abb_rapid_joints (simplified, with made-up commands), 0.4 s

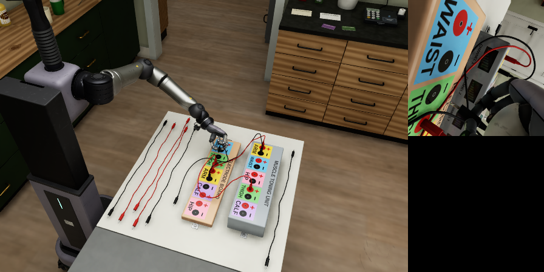R joints 78 2 -61 92 11 -14 28, 224 -593 77, -80 -31 -52, 39 -92 -5, 0, tips 15 29 90, 16 47 92, 6 37 53, -8 36 47. Torso joints 825. Base. Camera -793 -890 1185, 68 25 -69, 35 -94 1
MoveAbsJ [78.0,2.2,-60.6,91.6,11.2,-14.1,28.3], v10, fine, tool0;
g_MoveTo 0.2;
Set_thumb [15.2,29.2,89.9];
Set_index [15.8,46.7,91.6];
Set_middle [5.7,37.4,52.8];
Set_ring [-8.4,35.8,47.3];
Set_torso [825.3];
Set_base [0.0,0.0,0.0];

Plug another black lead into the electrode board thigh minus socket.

MoveAbsJ [76.5,5.0,-58.8,87.1,9.7,-15.9,26.2], v50, fine, tool0;
g_MoveTo 0.0;
Set_thumb [18.2,51.6,74.4];
Set_index [20.6,24.6,72.6];
Set_middle [5.7,37.4,52.7];
Set_ring [-8.4,35.0,48.0];
Set_base [-0.2,0.0,0.0];
